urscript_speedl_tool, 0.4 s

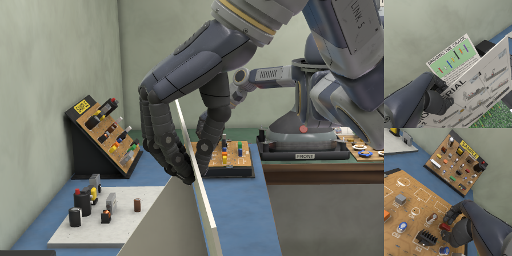R 49 472 1842, -3 100 -1, -100 -3 7, 19, tips 15 30 124, 23 63 125, 6 63 125, -10 40 66, -21 40 59. L -5 154 521, 6 99 8, 100 -5 -7, 0, tips 15 -40 123, 21 -52 125, 3 -50 124, -13 -48 122, -28 -50 109. Base. Camera 531, -1 22 97, 100 3 0

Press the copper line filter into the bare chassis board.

speedl(in_tool([0.111, 0.047, -0.109, 0.00, 0.00, 0.00]), a=5) # right
rq_move(175) # right
set_thumb([-0.001, -0.015, 0.000]) # right
set_index([0.000, 0.014, 0.000]) # right
set_middle([0.000, 0.018, 0.000]) # right
set_ring([0.000, 0.000, 0.000]) # right
set_little([0.000, 0.000, 0.000]) # right
speedl(in_tool([0.000, 0.000, 0.000, 0.00, 0.00, 0.00]), a=5) # left
rq_move(255) # left
set_thumb([0.000, 0.000, 0.000]) # left
set_index([0.000, 0.000, 0.000]) # left
set_middle([0.000, 0.000, 0.000]) # left
set_ring([0.000, 0.000, 0.000]) # left
set_little([0.000, 0.000, 0.000]) # left
set_base([0.000, 0.000, 0.000])
